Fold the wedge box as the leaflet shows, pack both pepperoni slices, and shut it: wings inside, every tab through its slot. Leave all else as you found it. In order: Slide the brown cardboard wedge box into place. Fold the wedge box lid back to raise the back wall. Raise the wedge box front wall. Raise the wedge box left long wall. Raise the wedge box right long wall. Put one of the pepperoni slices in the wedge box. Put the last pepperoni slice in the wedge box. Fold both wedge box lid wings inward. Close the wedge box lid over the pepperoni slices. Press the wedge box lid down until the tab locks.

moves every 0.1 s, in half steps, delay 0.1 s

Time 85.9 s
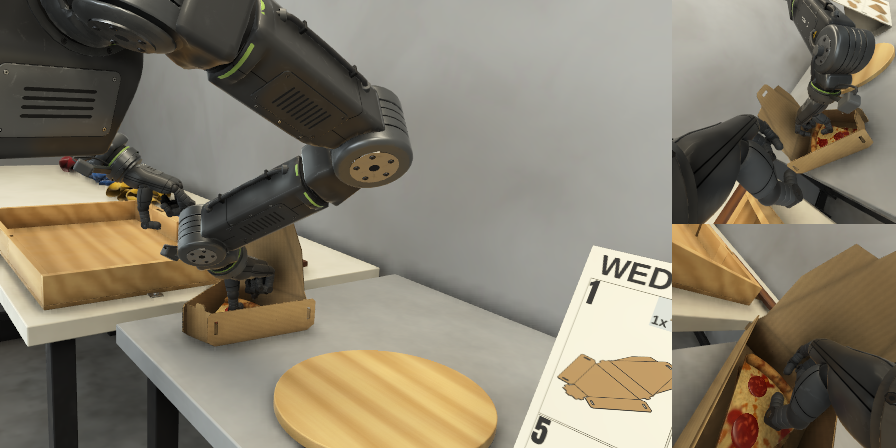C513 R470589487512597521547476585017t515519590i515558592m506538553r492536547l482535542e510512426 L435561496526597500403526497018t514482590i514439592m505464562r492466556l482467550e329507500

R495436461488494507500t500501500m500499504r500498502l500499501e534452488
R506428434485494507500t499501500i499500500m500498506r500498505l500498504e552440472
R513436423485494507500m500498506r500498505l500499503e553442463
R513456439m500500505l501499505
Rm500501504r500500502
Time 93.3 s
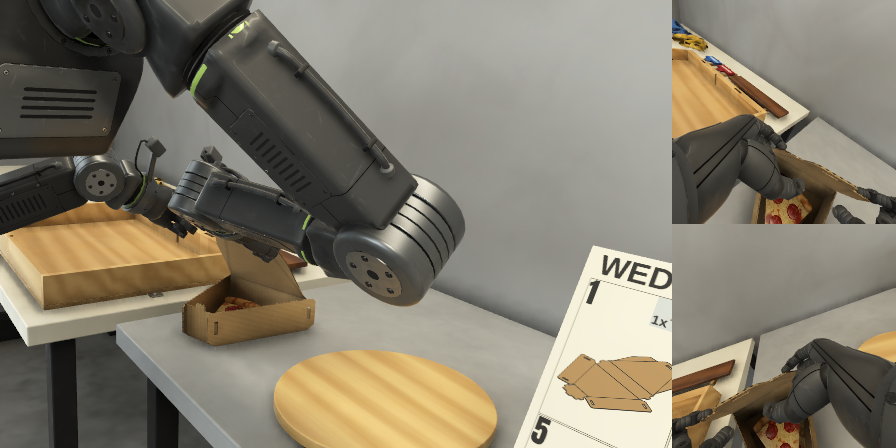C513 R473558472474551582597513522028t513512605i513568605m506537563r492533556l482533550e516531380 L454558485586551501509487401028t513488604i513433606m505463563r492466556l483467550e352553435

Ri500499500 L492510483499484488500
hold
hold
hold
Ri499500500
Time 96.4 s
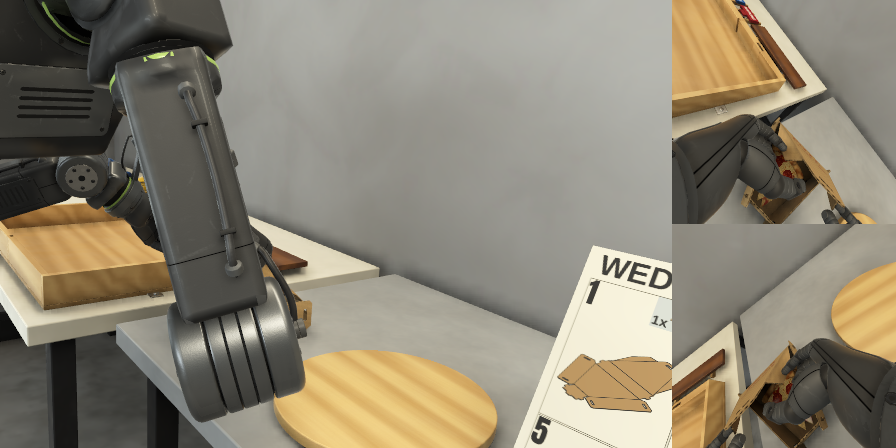C513 R469560466463542583586548514027t513512604i512566605m506537563r492533556l482533550e484550357 L451560480589543485509452413028t513489605i512435606m505463563r492466556l483467550e343550447

R515494503483416478500 L500496516516584520500i500500499e474432684
R514498504487414477500i500500501 L500498516518588519500
R514500504491412476500i500501501 L500502513520588515500i501499500
R512504506494412477500 L500502513523588513500i501498500
R512504509496412475500 L503504513523586510500
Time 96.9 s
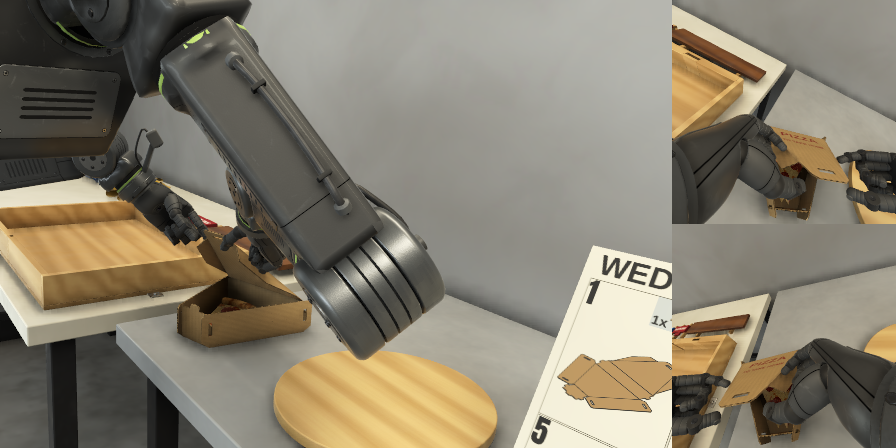C513 R470561466434557549574538555027t513512604i513566605m506537563r492533556l482533550e508536362 L451561481563557448465461415028t513489605i513434605m505463563r492466556l483467550e339539479

R511504507497420477500i500501500 L503504513522580508500i500499500
R509502508498430481500 L503504510518568506500
R507502505500452487500 L502500506512548503500i499500500
R504500502499472493500
hold
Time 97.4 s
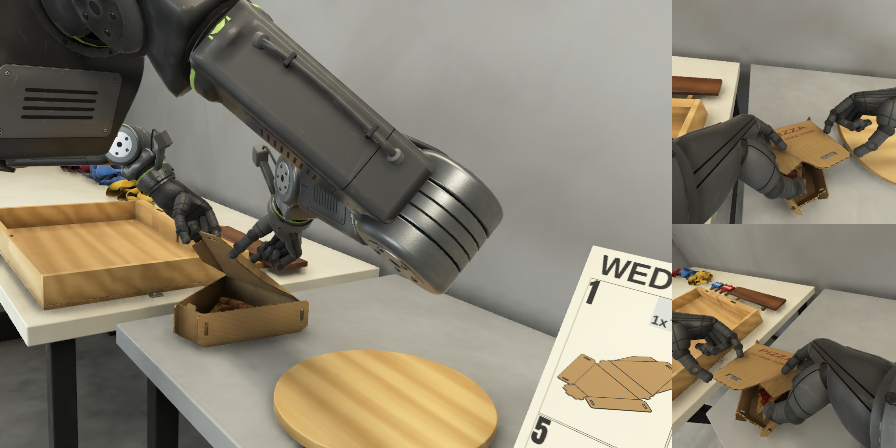C513 R471562467427567515546532583028t513512604i513567606m506537563r492533556l482533550e520525370 L450562483533567433432468434028t513489605i513433605m505463563r492466556l483467550e344529495

hold
L499500498500502500500
hold
hold
hold
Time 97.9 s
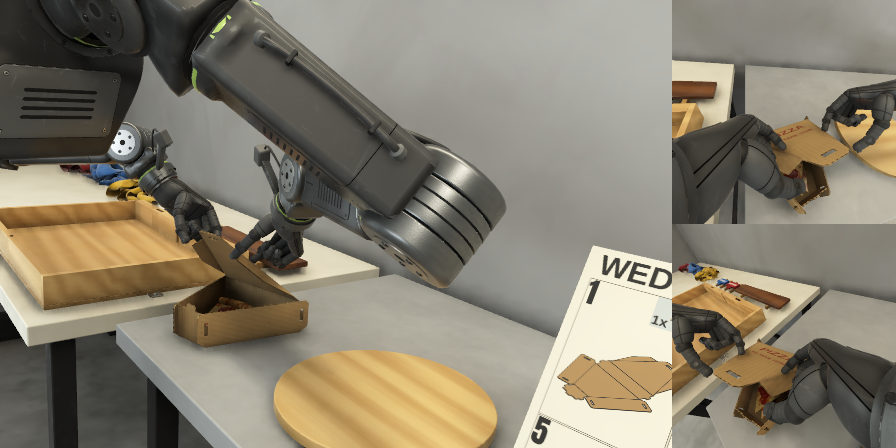C513 R472562467427568512543532584028t513512604i513567606m506537563r492533556l482533550e521524371 L450562483530568433429468437028t513489605i512433605m505463563r492466556l483467550e345528497

R500502503498490491500 L501504504509510505500i500500501
R505508509495480481500 L503508510519522511500
R508514517490466467500 L506514518529534518500
R510520523488458459500 L510518523536542520500i500501500
R505522522494460454500 L511522517542540518500
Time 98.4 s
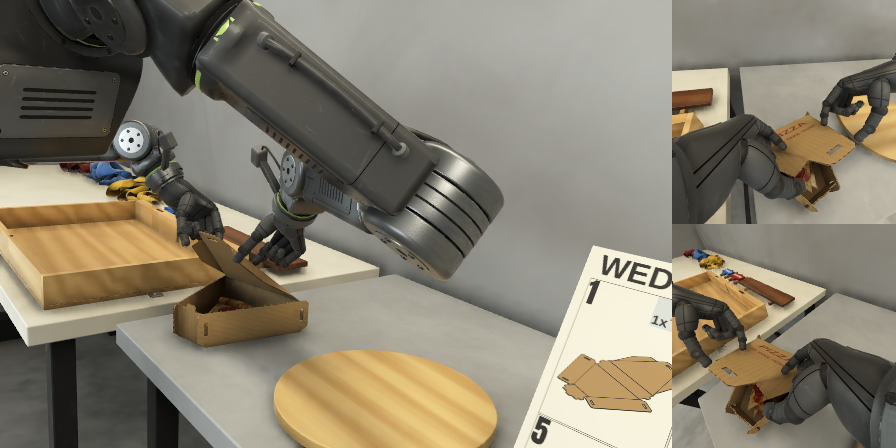C513 R472564468434575502537530588028t513512604i513567606m506537563r492533556l482533550e522524375 L451564485519575437424470442029t513489605i513433606m505463563r492466556l483467550e348528499

R495524519504468453500 L512526509545534508500
R483528514522482457500 L512530493545520490500
R475532510538492467500 L512532480542508472500
R469536506550498483500 L513536472531502455500i500499499
R471538502555500495500 L510540471519500450500t500497499
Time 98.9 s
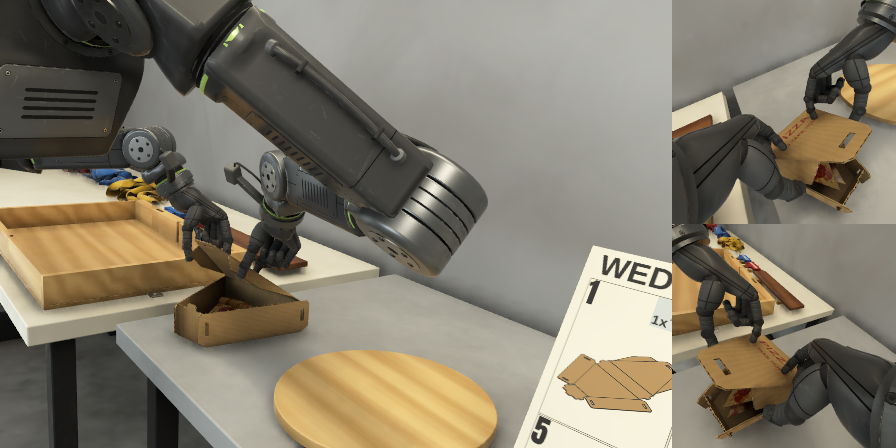C513 R472570472457590501529513595030t512509604i513568606m506537563r492533556l482533550e521525383 L453570486512590458415487449031t512492605i513433606m505463563r492466556l483467550e353529500

R478538497551498500500 L506538475513502452500t501495499i501506499m500500499
R483536495543496499500t501505500i500496500r500500499 L501534482511504459500t502487499i501514499m500500498r499500498l500500498
R489532493533492497500t502510500i501492499m500500498r500500498l500500498 L497530487511506469500t503478497i502522496m500500497
R492526493525490496500m500500497r500500497 L495526491510508477500m500500497r500500497l500500498
R495518494514488499500t502511499i501492499l501500498 L495520494506510488500t503485498i502515497m500500497l500500498
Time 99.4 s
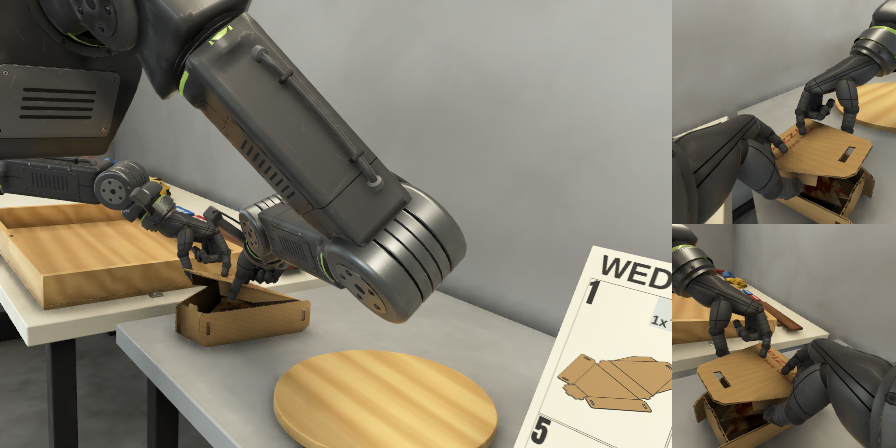C513 R468577472459587526526484595028t511510604i513565605m506537562r492533555l482533549e515533372 L455576483536587466414517452020t511485604i513440605m505463560r491466554l482467548e345534491

R498514494504486499500m500500497r500500497l501500498 L496516495500514497500t503491499i501510499m500500497r500500498
R499508493494476502500t502506500i500496500m500500497e539458530 L495512497497524505500t502495500i500506500r500500498l500500498
R501504492487466503500t502503500i500497500l500500498e559432553 L492508496494534512500t502497500i500504500m500500497r500500498
R501502489484454502500t502502500i500499500r499501499l500501499 L488506497494546515500t502498500i500502500r500500498l500499498
R503502485483450501500r499501500 L483504498495550517500t502498500i500501500m500500499r500499499l500499499
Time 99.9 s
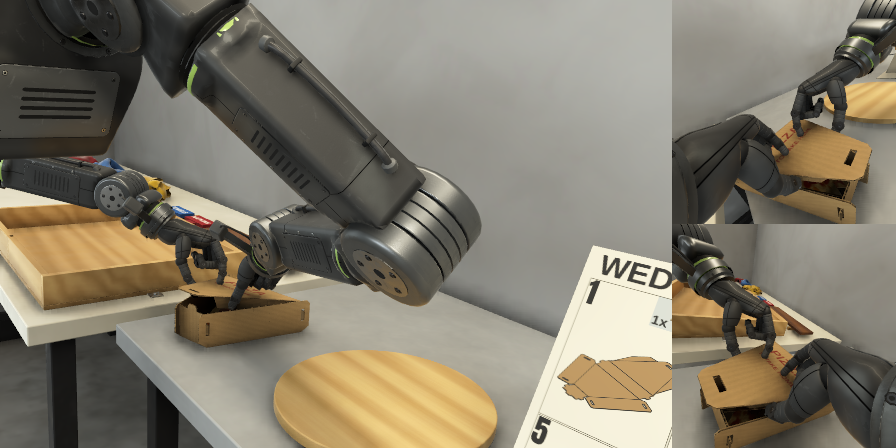C513 R468579471455587521512482598026t510512605i513564605m506537557r492533551l482533546e518529374 L454579482532587462408518465019t511484605i513442605m505463556r492466551l482467546e345530495

R506500488487462500500t502503500m500500501r500501501l500500501 L486502501496538514500t502499500i500501500m500500502r500499500l500500501
Rt502502500i500500501m500500502r500500502 Lt501497500i500503500m500500503r500500501
Rt501498500i500504500m500500505l500500502 L493496501498510504500t501501500i500496500m500500505r500500502l500501502
Rr500500502l500500501 Lt500506500i500489500m500500503
Rl500500501 Li500488500r500500502l500500501
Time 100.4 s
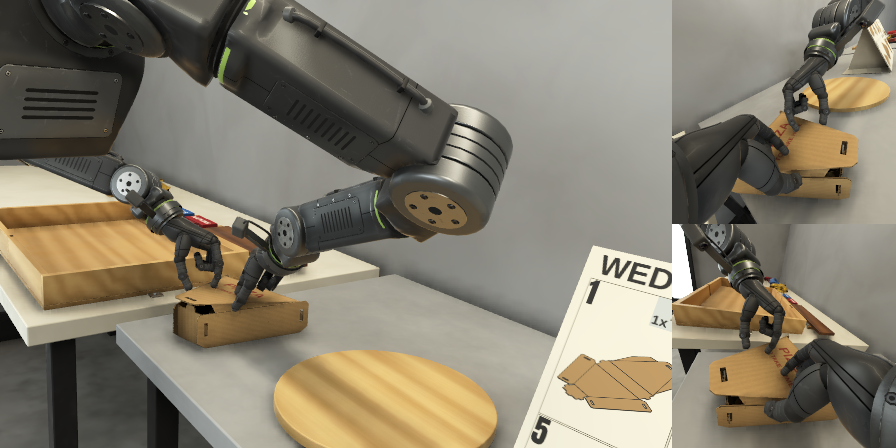C513 R468579469452588506492489599025t512513605i513565605m506537561r492534553l482534548e527516384 L451579482518588455402511483018t513483605i513440605m505464559r492466552l482467547e351520506

Rr500500502l500500501 Li500494500m500500503l500500501
Lr500500502l500500501
Rl500500501 L500500497i500501500m500500502l500500501
Rr500500501 Li500501500r500500502l500500501
R498498497497502500500 L499500496500498503500l501500502
R498500494492504499500 L499500493499496508500
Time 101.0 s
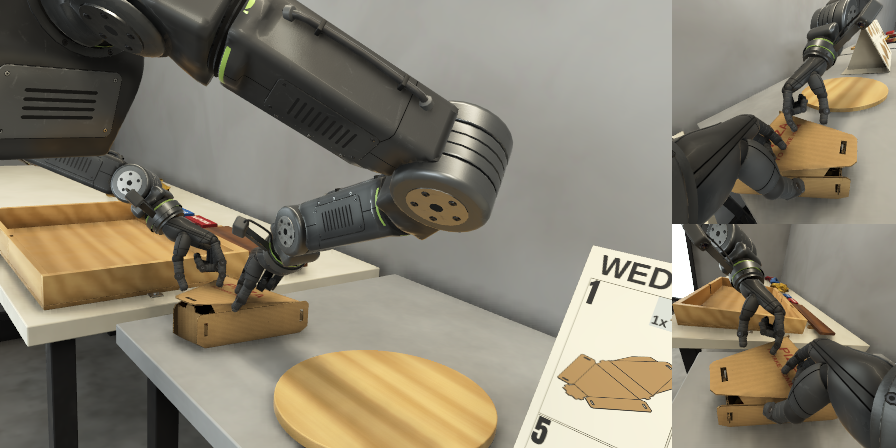C513 R468579469452588506492489599028t513512604i513567605m506537562r492534555l482533549e527515384 L451579482517588455402511484028t512489605i513432605m505464563r492466554l482467548e351520506

R497502492489506499500 L500502490497494512500
R494506492486504498500 L500506490497496515500
R495508494483502498500 L499508493498498517500
R495510497483500498500 L499510496498500517500
R496508498486500498500 L500508497498500514500
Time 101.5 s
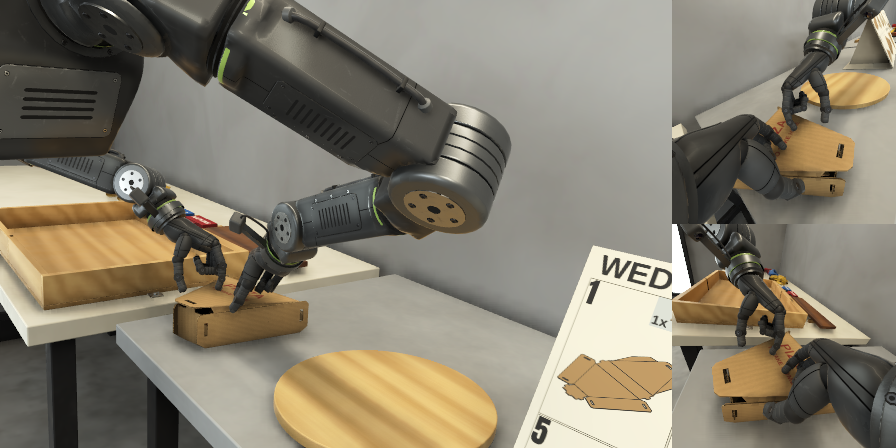C513 R468580468453588501494496600028t513512604i513568605m506537562r492534556l482533549e527515385 L451580481512588454402503481028t512489605i513432605m505464563r492466555l482467550e352521506

R499506498i500499500
R499502498494500499500
Ri500498501
hold
hold
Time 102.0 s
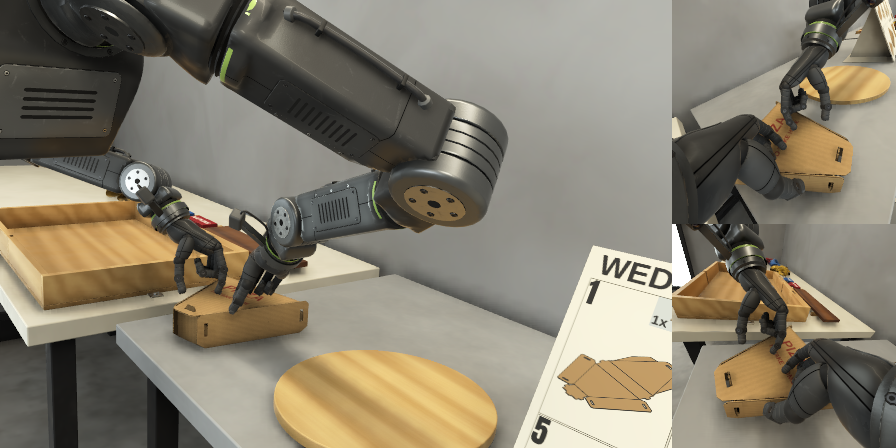C513 R468581468454588495494502600028t513512604i513568605m506537562r492534556l482533549e527515388 L451581481507588453402498481028t512489605i513432605m505464563r492466555l482467550e354521507

Li499501500
R499492496t500494500i499505500 L496490498t500506500i499494500
R501472494500500497500t500488500i499512499 L493470501503500500500t500511500i499487500
R511448489505500491500t500484500i499520498 L485446510510500497500t500516500i500479499
R529426479514498482500t500483498i500518497 L470428524522500493500t501517499i501483498
R548418464522498470500i501510498 L453418537534500486500i501491498
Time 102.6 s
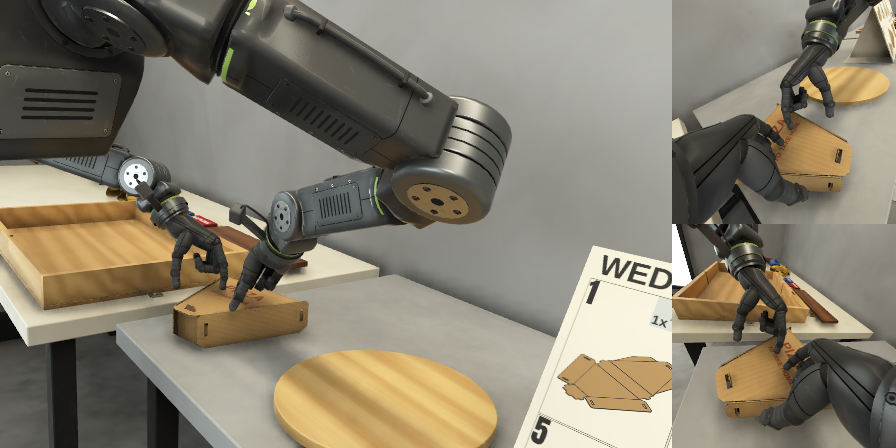C513 R468578467455589496494502600044t512501605i512579605m506537562r492534556l482533549e528513386 L450578481507589455402498481045t512499605i512420605m505464563r492466555l482467550e353520507

R564418452529498462500t500494499 L439418548545500482500
R573422445532500457500 L429420556551502480500t500502499
R577424442534500453500t500499500 L425424560555502479500
R575430446532500454500 L429430559552502479500
R566438451531498458500 L437440552546500481500
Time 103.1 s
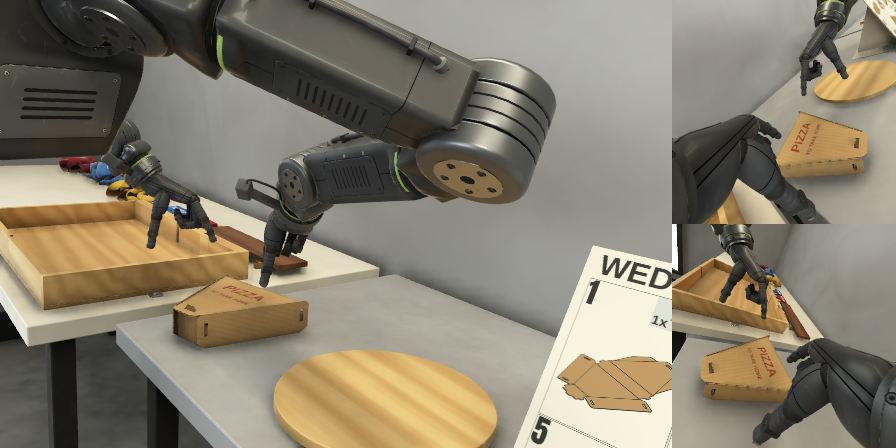C513 R481563460477597512493486599061t512489603i513589603m506537562r492534556l482533549e531505369 L440563492517597481402514483061t513510603i513411603m505464563r492466555l482467550e337507506

R550454463522498467500 L453454537534500486500
R530472476 L471472521522502493500
hold
hold
L498498501502500499500
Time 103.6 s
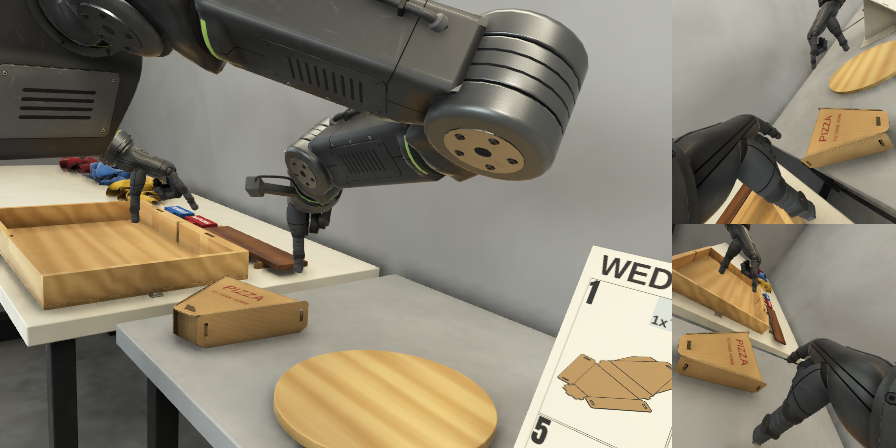C513 R490554454497597525488474596061t512489603i513589603m506537562r492534556l482533549e529499356 L432554500525597503404525488061t513511603i513411603m505464563r492466555l482467550e327497502

hold
hold
hold
hold
L499500498
